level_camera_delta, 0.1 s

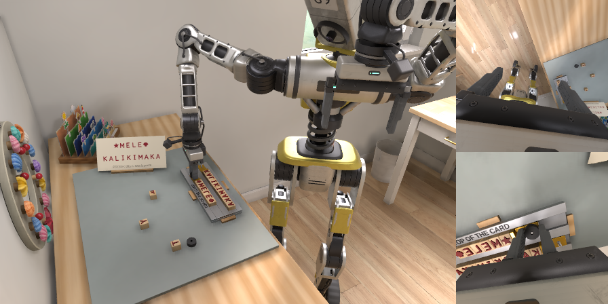R -122 720 968, 0 100 0, -35 0 94, 27. L 248 291 552, 0 100 0, -99 0 16, 110. Base. Camera 766, 0 54 84, 100 0 0

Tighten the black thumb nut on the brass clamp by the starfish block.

R500500501500524500473 L500500500
